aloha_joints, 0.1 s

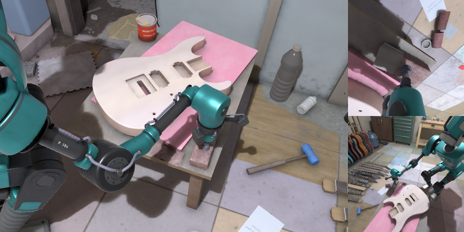R joints 78 14 -31 76 27 -96 25, 595 -198 332, 0 0 -100, 0 -100 0, 0. Torso joints 59. Camera 270 -629 1097, 29 57 -76, 91 -42 3
[1.356, 0.251, -0.544, 1.318, 0.467, -1.680, 0.439, 0.00, 0.059]

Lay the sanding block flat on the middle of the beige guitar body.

[1.362, 0.258, -0.524, 1.388, 0.473, -1.755, 0.451, 0.00, 0.059]
